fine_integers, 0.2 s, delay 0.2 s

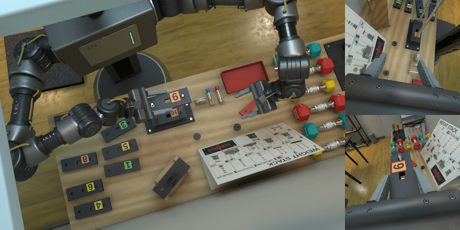R 404 90 348, 14 90 -41, 99 -15 0, 56. L 527 342 286, -10 -63 -77, -99 15 0, 72. Base. Camera 620 11 1311, -16 8 -98, 42 91 0
40432,8994,34793,-16454,-14151,-10651,5596,52711,34207,28630,16595,-19333,6009,7184,0,0,0

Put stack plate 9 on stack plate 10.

40372,8897,33543,-16402,-14113,-10701,4592,52633,34203,28671,16595,-19340,6015,7184,26,0,0
